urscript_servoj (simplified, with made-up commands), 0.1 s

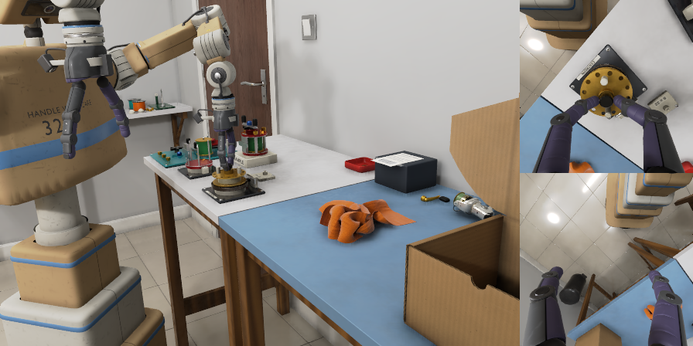R joints 153 27 -122 111 -71 49 77, 335 -235 1083, 0 0 -100, 0 100 0, 126, tips 0 -74 146, 0 74 147. L joints 120 34 -116 117 -71 16 84, 358 249 904, 0 0 -100, -6 100 0, 20, tips 0 18 146, 0 -18 147. Torso joints 443. Base. Camera 822 -867 1236, -31 91 -29, 95 30 -5
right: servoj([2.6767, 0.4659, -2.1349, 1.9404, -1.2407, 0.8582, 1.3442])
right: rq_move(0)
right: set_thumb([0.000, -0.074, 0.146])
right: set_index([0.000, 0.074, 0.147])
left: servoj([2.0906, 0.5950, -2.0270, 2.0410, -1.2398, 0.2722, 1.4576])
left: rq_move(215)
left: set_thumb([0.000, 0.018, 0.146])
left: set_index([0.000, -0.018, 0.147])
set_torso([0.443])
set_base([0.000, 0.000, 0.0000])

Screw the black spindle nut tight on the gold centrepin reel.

left: servoj([2.0916, 0.5974, -2.0310, 2.0402, -1.2324, 0.2715, 1.3446])
left: rq_move(249)
left: set_thumb([0.000, 0.010, 0.143])
left: set_index([0.000, -0.004, 0.141])
